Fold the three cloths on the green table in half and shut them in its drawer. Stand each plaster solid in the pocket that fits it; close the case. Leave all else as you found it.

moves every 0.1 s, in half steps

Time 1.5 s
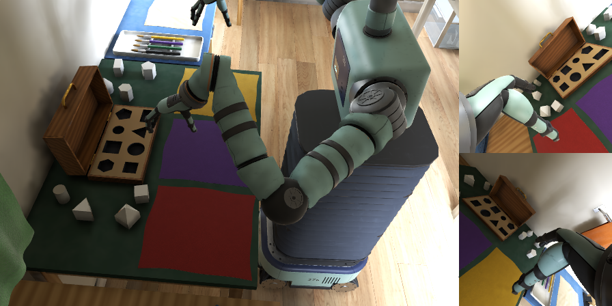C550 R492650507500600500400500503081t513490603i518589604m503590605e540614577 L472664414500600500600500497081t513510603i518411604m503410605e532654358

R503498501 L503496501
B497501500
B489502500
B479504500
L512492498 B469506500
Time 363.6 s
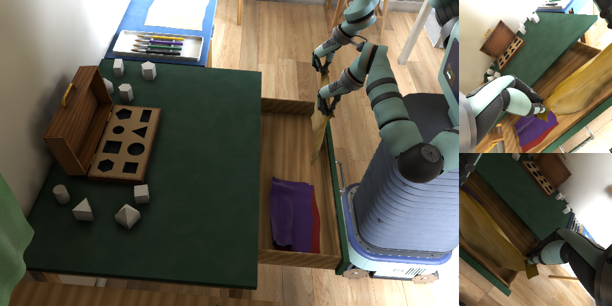C550 R581689505519598499402519506000t511535605i519541605m503543606e630601558 L578689460519598499598481494000t513468605i518457606m504457607e610658388

R473526502499500498500 L473526502499500498500
R465524505 L465522503e496536519
R461522504 L463520504
R461522504499502498500 L463522504502500499500
R461524504 L461526504501500497500
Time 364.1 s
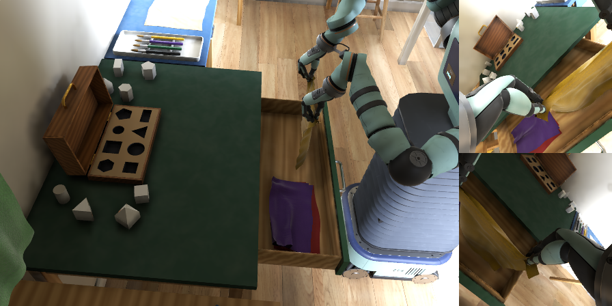C550 R571696506521598499403521506000t511535605i519541605m503543606e623608556 L568696460521598499598479494000t513468605i518457606m504457607e609666392

R458526503499500498500 L458528503499500498500
R460530502 L458528503499500498500
R460530502500500500500 L458528503
R461530504499500498500 L461530504500500500500
R461530504499500498500 L463530504500500500500
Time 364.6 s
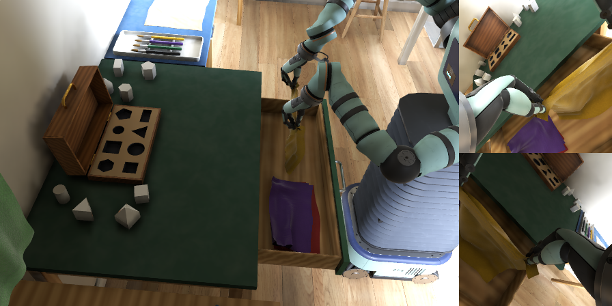C550 R559705506524597498403524506000t511536605i519541605m503543606e617619553 L556705461524597498597476494000t513469605i518457606m504457607e608672398

R463530504 L463528504499500498500
R465528503499500498500 L465526503
R467528502 L467526502502500499500
R467528504502500499500 L467528502502500499500
R467528504502500499500 L467528502499500498500
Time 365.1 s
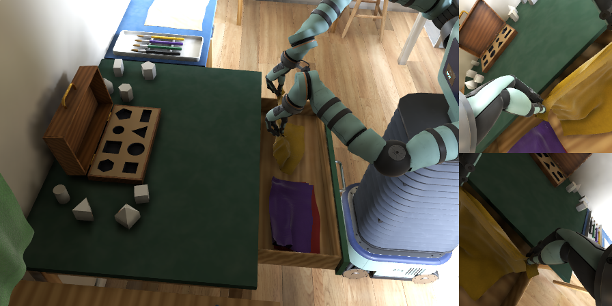C550 R548714507526596499404526506000t511536605i519541605m503543606e612631548 L545714462526597499596474494000t513469605i518457606m504457607e607675406

R469526503499500498500 L469526503
R475522503 L475520503500500500500
R484514502 L484512502500500500500
R494504500 L494504500
hold
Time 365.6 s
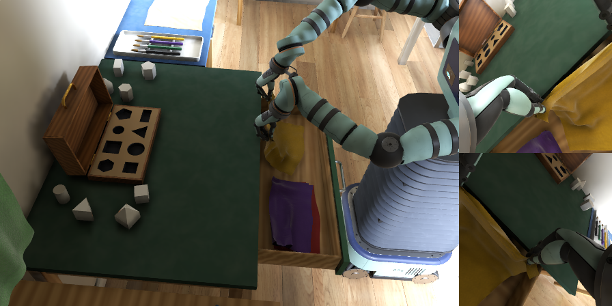C550 R542720508528596498404528506000t511536605i519541605m503543606e609640545 L538720462528596498596472494000t513469605i518457606m504457607e606676412

hold
R503496501
hold
hold
hold
R511488500 L511488500
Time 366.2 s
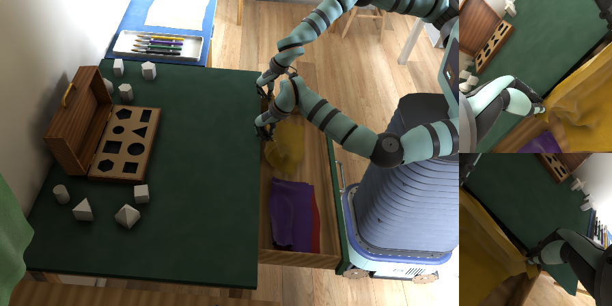C550 R542720508527596498404527506000t511536605i519541605m503543606e609640545 L539720462527596498596473494000t513469605i518457606m504457607e606676412

R519476499 L519476499
R530464499 L529464497
R538456498i494471480 L538456498501500502500
R542452497501500502500 L542450497
R544448496 L544448496
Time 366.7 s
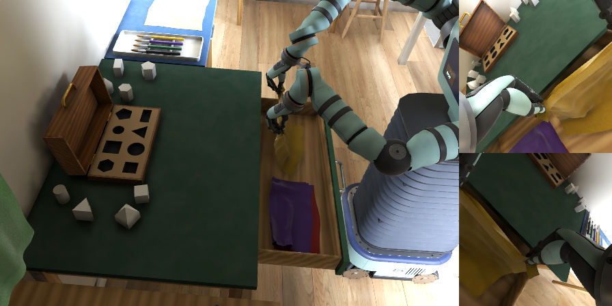C550 R550709507526597499404526506000t511536605i519541605m503543606e613628549 L547709462526597499596474494000t513469605i518457606m504457607e606674405

R546446497 L546446497500500500500
R549444498500500500500 L547442499
R552438497 L552436497500500500500
R557434497500500500500e533444513 L557432497
R561434496 L559432497500500500500
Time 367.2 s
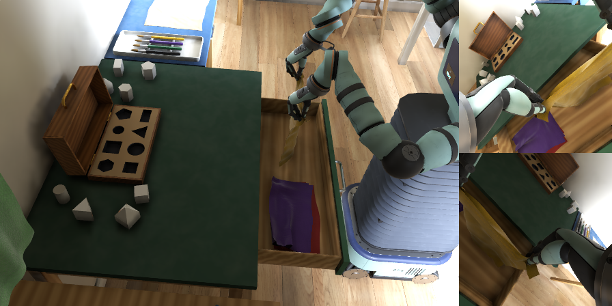C550 R564693506524597498403525506000t511536605i519541605m503543606e621612555 L561694461524597499597476494000t513469605i518457606m504457607e607666397

R561434496 L561434496
R563436497500500500500 L563436497500500500500
R565440496 L565438496
R565440496 L567440496e506450483
R567442496502500499500 L568440498e508448486
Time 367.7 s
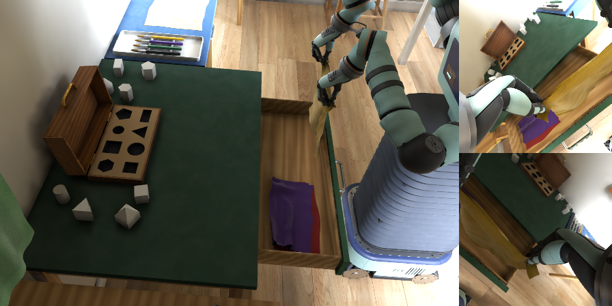C550 R582677505524597498403524506000t511536605i519541605m503543606e633599560 L579678460523597499597477494000t513469605i518457606m504457607e609651389

R569446495 L570442497e510444488
R571450494 L571448496
R573464495e530486523 L573462495
R573476495e522492524 L573476495
R569492495500500496500e516494515 L570492497499500496500
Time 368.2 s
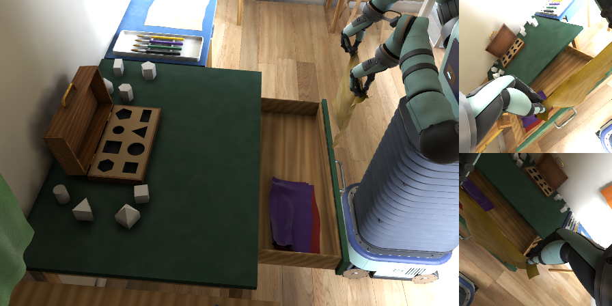C550 R601668504523597499403524506000t511536605i519541605m503543606e644592566 L598668458523597499597477494000t513469605i518457606m504457607e613637385

R562506495500500494500e511496506 L563504497500500494500
R552518497500500494500e503500501 L552516497500500494500
R540526498500500494500 L540526498500500494500
R521536498 L522534500
R504542499t509546469 L504540500
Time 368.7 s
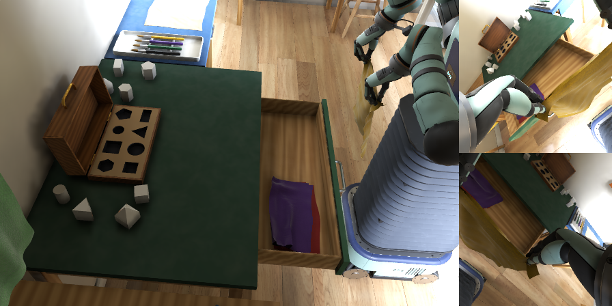C550 R611675503528596499404528506000t511536605i519541605m503543606e644592567 L608676458527596498596473494000t513469605i518457606m504457607e614636383

R496544500 L496544501
R494544502 L494544502e491546499
R493544503 L492542501e492550501
R490542502 L490542502
R479538502 L482538503
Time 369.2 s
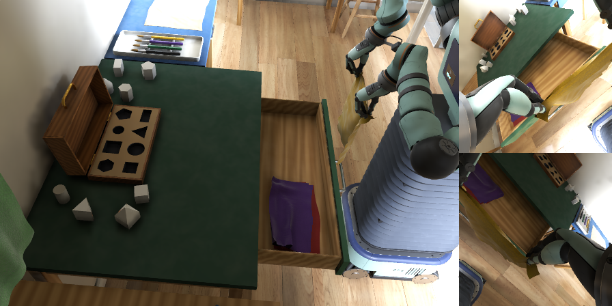C550 R608688504528596499404528506000t511536605i519541605m503543606e636597563 L605688458528596498596472494000t513469605i518457606m504457607e612648383

R469534503501500502500 L471534503501500502500
R463530504 L460530502
R456524504499500503500e477518490 L456524504
R455516505 L455516505499500503500
R456510504 L456510504e497534510
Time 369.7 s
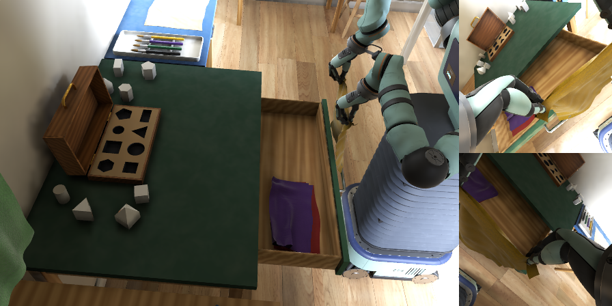C550 R596696504527596498404527505000t511536605i519541605m503543606e630602560 L593696459527596498596473494000t513469605i518457606m504457607e612657384

R467506504 L467508502
R477504502501502502500 L477502502501500502500
L490498502i495531480
R500496500501500502500
L504496500501500502500
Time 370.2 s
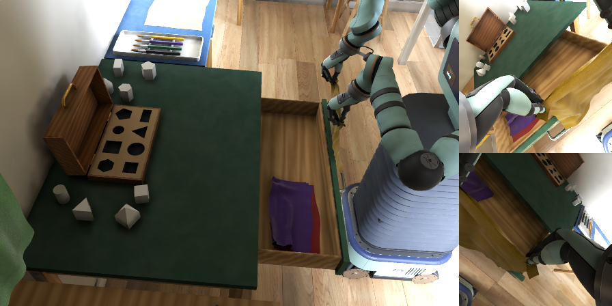C550 R592697504526596499404526506000t511536605i519541605m503543606e628604560 L588697459526596498596474494000t513469605i518457606m504457607e611661386

hold
hold
hold
hold
hold
R493496503 L494506502
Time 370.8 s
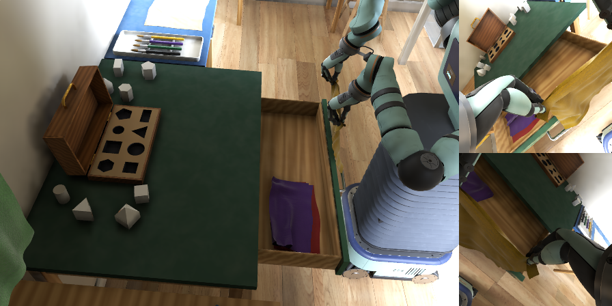C550 R592697504526597499404526506000t511536605i519541605m503543606e628604559 L589697459526597499596474494000t513469605i518457606m504457607e612661385

R482494505 L487516505
R474494506 L479524506
R466496507 L472526506
R458506508 L468524506
R453514507 L462520506
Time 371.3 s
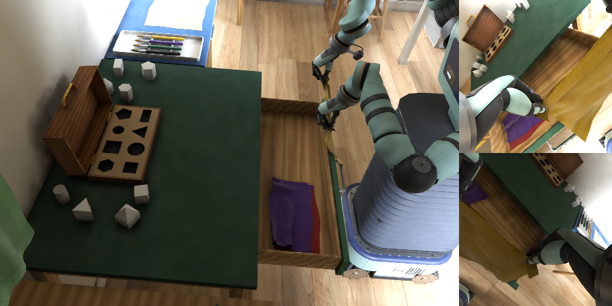C550 R583697506526596499404527506000t511536605i519541605m503543606e626607560 L582704461526596499596474494000t513469605i518457606m504457607e611667388

R453520507 L460516507
R453522507 L462514506e497528520
R453524505 L461514504
R455524505 L459516505
R455522505 L457518506
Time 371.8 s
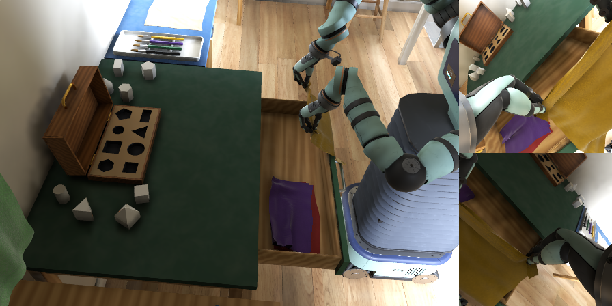C550 R569704507527596499404527506000t511536605i519541605m503543606e619616557 L569709462526596498596473494000t513469605i518457606m504457607e610673393

R453520505 L455518505500500500500
R451520506498500501500 L455518505
R452520508 L455520505
R455520506500500500500 L453520505500500500500
R456520504 L455518505
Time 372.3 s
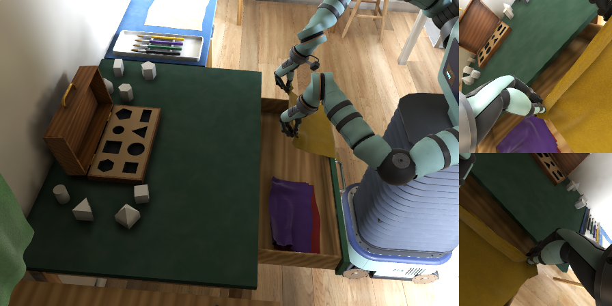C550 R555711509528596498404528506000t511536605i519541605m503543606e614626554 L556716463528596498596472494000t513469605i518457606m504457607e608677401

R458518503 L456518504
R465516503 L459518505
R467514504 L461516504
R469512503 L463514504
R477508502 L471510503
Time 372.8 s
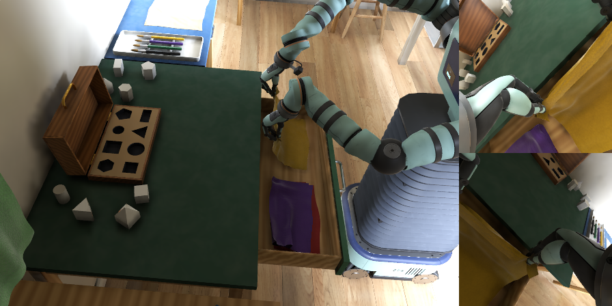C550 R544716509528596498404528506000t511536605i519541605m503543606e610636549 L544721464528596498596472494000t513469605i518457606m504457607e607678410

R485506501 L481506501
R494502500 L491502499
R500498500
hold
hold
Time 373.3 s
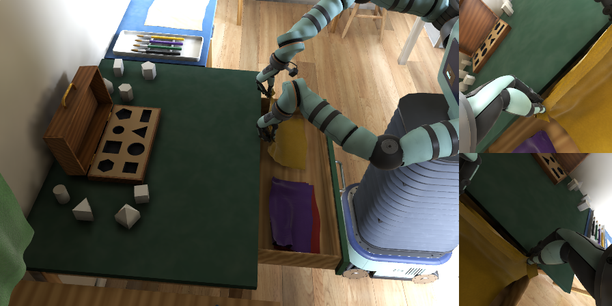C550 R541717509527596498404527506000t511536605i519541605m503543606e610639547 L541723464527596498596473494000t513469605i518457606m504457607e606677412

hold
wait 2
R504500500501500504500 L504498500500500504500
R504504500501500508500 L504502500501500508500
R504508500500500511500 L504506499501500513500
R507510502501502515500 L504510499501500515500
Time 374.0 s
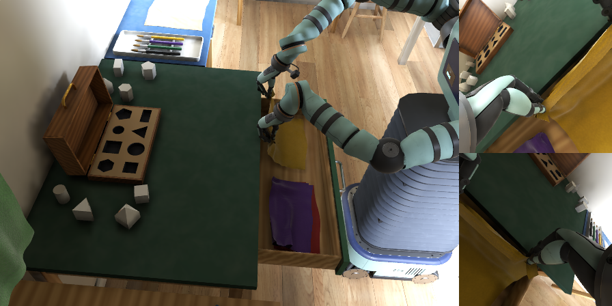C550 R541719510522598499403522506000t511536605i519541605m503543606e610638548 L541724464522598498597478494000t513469605i518457606m504457607e607679410

R509512501501500515500 L504512500502500516500
R510512498501500515500 L506512500502500516500
R510512498502500516500 L506512500502500516500
R515514499501500515500e498496490 L508514499501500515500
R523516498499500509500e499496492 L513516499501500513500
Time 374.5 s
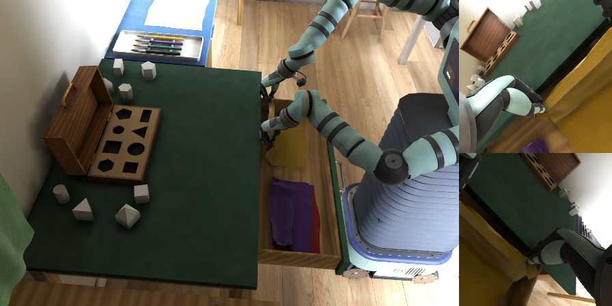C550 R543723509508600500401508506000t511536605i519540605m503542606e611635548 L541729464507600500600493494000t513469605i518457606m504457607e610684405

R529518497500500506500 L518516497499500509500
R533516498 L525514497500500504500
R540514498500500500500 L529514497501500502500
R542512499499498498500 L532512499500498500500
R542510497499496498500 L532510499499496498500
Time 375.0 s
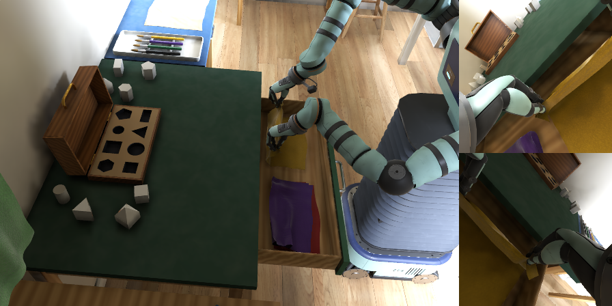C550 R552728508506600500400506505000t511536605i519540605m503542606e611633549 L547734464502600500600498495000t513469605i518457606m504457607e613689401

R542510497 L531510497
R542512497501498497500 L531510497499498498500
R539514496501500497500 L529512497501500497500
R535518495499504498500 L526512496500504500500
R531522497499506498500 L525512497500506500500
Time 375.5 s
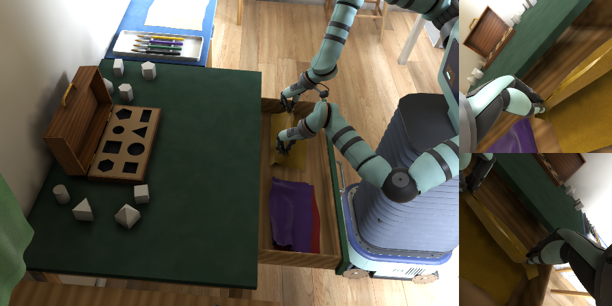C550 R563733507507600500400507505000t511536605i519540605m503542606e611633550 L555737463503600500600497495000t513469605i518457606m504457607e617692397

R529524497500506500500 L523516500500506500500
R527524498500506500500 L521516498500506500500
R523526498500506500500 L518516497500506500500
R518524497500506500500 L515514499500504500500
R516524498500504500500 L511514500500504500500
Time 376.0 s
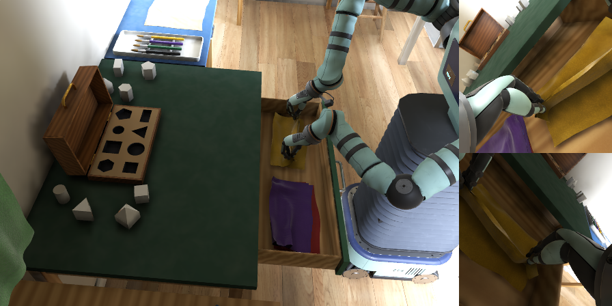C550 R569741507507600499401508510000t511536605i519540605m503542606e610638548 L560743462503600500599497490000t513469605i518457606m504457607e619695395

R513522499501504502500 L508516499500504500500
R509522501 L508516499
R509520501500502500500 L506512500500502500500
R506516500500502500500 L504510500
R504510500 L504506499500502500500
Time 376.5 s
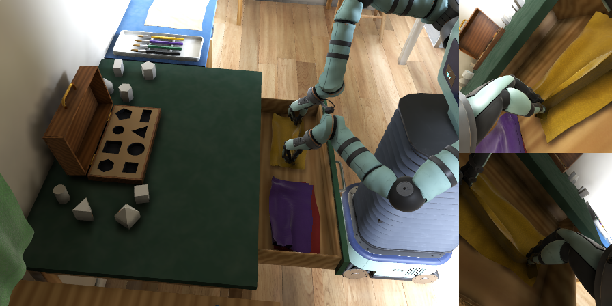C550 R571747506507600499401507513000t511536605i519540605m503542606e609644547 L561747462503600500599497487000t513468605i518457606m504457607e621697394

hold
hold
L503496501
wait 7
Rt508544471i495473482m502485490 L504496500t506457472i496529482m501517489
Rt505527486i497487492m501496495 Lt503473486i498515492m500506494
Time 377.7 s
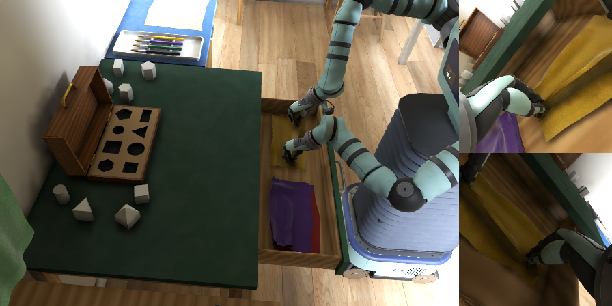C550 R571748506507600499401507513000t511536605i519540605m503542606e609644547 L562748462504600500599496487000t513469605i518457606m504457607e621697394

R504496500t502500497i500510501m500511499 L504496500t500500497i499494499m500490498
Rt502482499i500519501m501514499 L506498500t500514499i500483499m500484499
R504498500t502479499i499521500m501517500 L506498500t500516499i500481499m501483499
R504498500t501479500i498516499 L506496500
R504498500t500491500i499506499m500506500 Lt500506500i500494500m500495500
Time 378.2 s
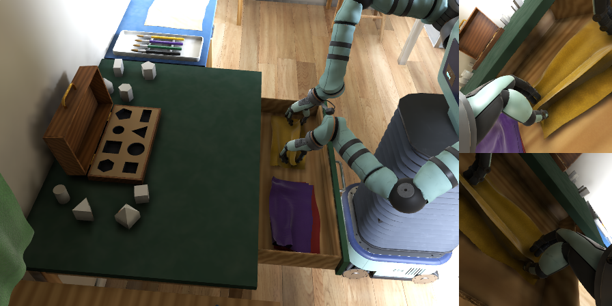C550 R572748506507600499401507513028t513519604i518561605m504560605e609644547 L563748462503600500599496487029t512481604i517440605m504440605e622698394

R504498500t500498500i499500500m500501500 L505496502
R504498500 L507498502i500501501
R504496500m500499500
R504496500i500499500 L504496500
R504498500 L506496500i500501500
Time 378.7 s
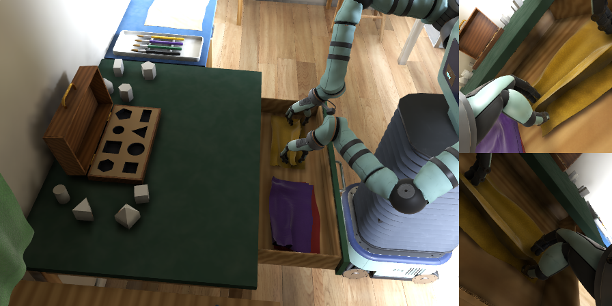C550 R572748506507600499401507513031t513517604i517561605m504561605e609644547 L564748462503600500599497487031t513482604i517439606m503439605e622698393

hold
hold
R503496501
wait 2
R502486499 L503486501
R502476499 L503474501
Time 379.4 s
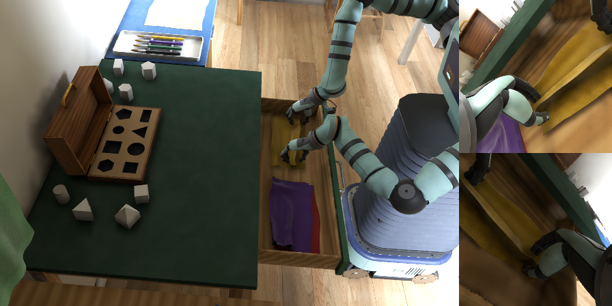C550 R572746506507600499401507513031t513517604i517561605m504561605e609643547 L564746462503600500599497487031t513482604i517439606m503439605e622698393

R503470501 L503468501
R503466501 L503466501
R503464501 L502466499e489480498
R503464501499500498500 L502464499
R501454502499498498500 L502454499499498496500
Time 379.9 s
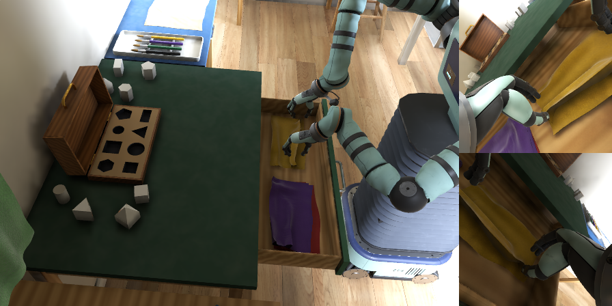C550 R573737506508600499401508513031t513517604i517561605m504561605e610636549 L564737462504600500599496487031t513482604i517439606m503439605e620693392

R500444504499496496500 L506442498499494492500
R499432509500494494500 L511430496499494492500
R497426510500494494500 L515426494499494492500
R497432510500494494500 L514432492499494492500
R497444510500494496500 L514444492499496492500
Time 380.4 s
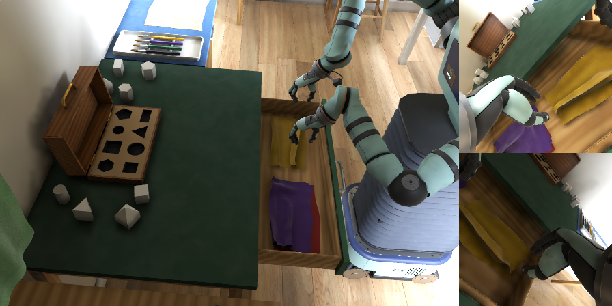C550 R572719509512599499401513507031t513517604i517561605m504561605e616622554 L567720460511599500599489492031t513482604i517439606m503439605e616685391

R497458510499496498500 L510458494498496494500
R500474506499498498500 L507472495499498496500
R501486504 L506486498
hold
L503496501
hold
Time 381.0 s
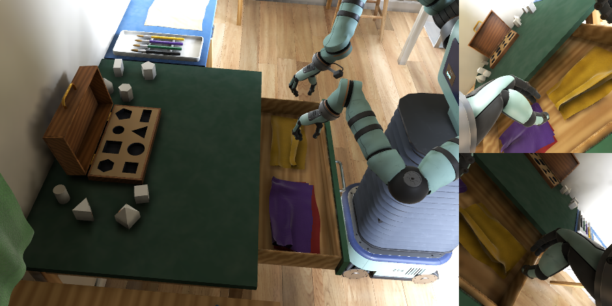C550 R571715510514599499401514506031t513517604i517561605m504561605e618618556 L569715459514599499599486494031t513482604i517439606m503439605e614681390

Lt500498500i500504500m500503500
L504496494500500504500t500496500i500506500m500505500
L506494489502500510500i500506500m500505500
L508490482502500516500t500496500i500506500m500505500
L512490476502500521500t500497501i500506500m500505500
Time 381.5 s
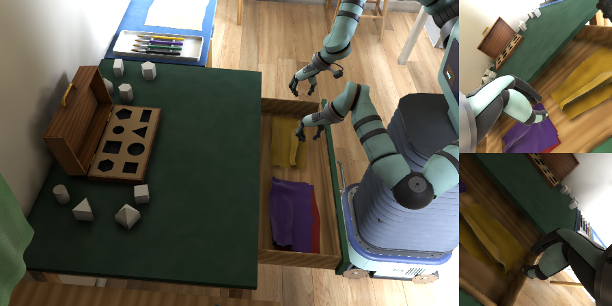C550 R571715510514599499401514506031t513517604i517561605m504561605e618618556 L569714456504600500600496494020t513478604i517447606m503445605e616682386

L517492472501500525500t500497501i500506500m500505500
L520492469501498530500t500496500i500506500m500505500
L524494467501498532500t500494500i500506500m500505500
L527496470503500531500t500494500i500507500m500505500
L529496474503500529500t500495500m500505500
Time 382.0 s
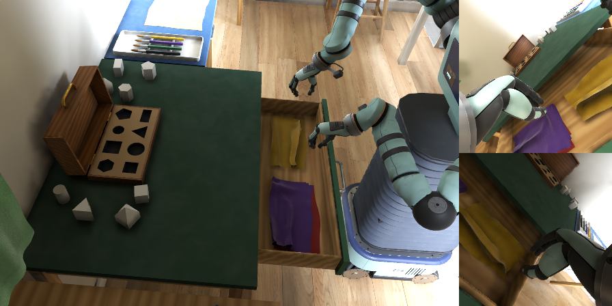C550 R571715510514599499401514506031t513517604i517561605m504561605e618618556 L574713448476597502597524494006t513472605i518455606m503452605e627685375

L532496477501500530500t500494500i500504499m500505500
L533498479501500532500t500494500m500505500
L533500481502500533500t500494500m500504500
L535502486501500532500t500495498i500503499m500502499
L536502488501500532500t502482492i499512495m500506497e536516482
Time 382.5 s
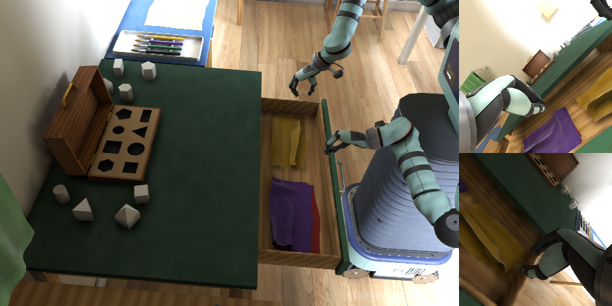C550 R571715510514599499401514506031t513517604i517561605m504561605e618618556 L583713443448585503585552495000t513466605i518457605m503458605e639690367

L541508489501500532500t503477489i498516493m501508496e539516483
L546512491501500532500t502486494i499510496m501504498e544522487
L548516492502500533500t501496499i498504499m500501500e546526491
L553522493502500533500t500501500i499501499m499499500e545528494
L556528496503500529500i499501500e544530498
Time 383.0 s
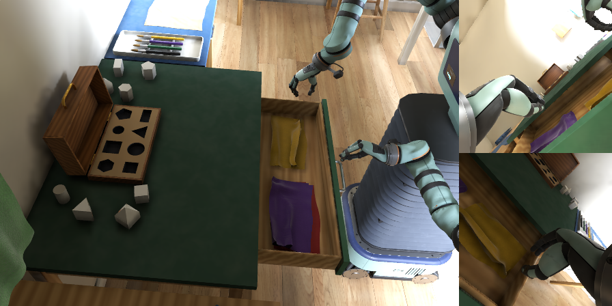C550 R571715510514599499401514506031t513517604i517561605m504561605e618618556 L595718440425566505566575496000t512464604i518458605m503459605e652697363

L558534499501500525500t500498499e545530504
L560544500502500521500e541532508
L558554501501500515500i499503499m500501500e538534511
L543564505500500511500e530534516
L526570505500500506500e523530521
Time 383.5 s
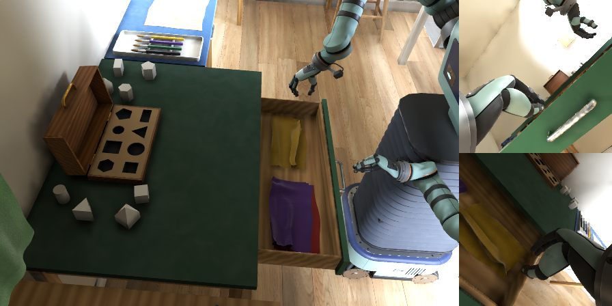C550 R571715510514599499401514506031t513517604i517561605m504561605e618618556 L609733441416553505553585497000t512464604i518458606m503459605e663706366

L514564503e514524520
L507554502
L503538501
L501522502
L501510502500500500500
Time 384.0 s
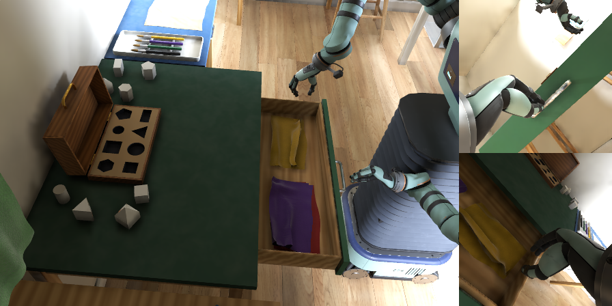C550 R571715510514599499401514506031t513517604i517561605m504561605e618618556 L610745441415553506553585497000t512464604i518458606m503459605e666711370

hold
L503496501
hold
hold
L494498500i500502499
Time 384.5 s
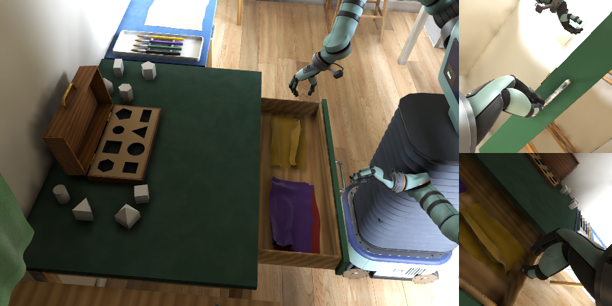C550 R571715510514599499401514506031t513517604i517561605m504561605e618618556 L610745441415553506553585497000t512464604i518458606m503459605e666711370

L484498502
L474496504t500498499
L467496502499500503500
L458498503e469498508
L450500504e463496510
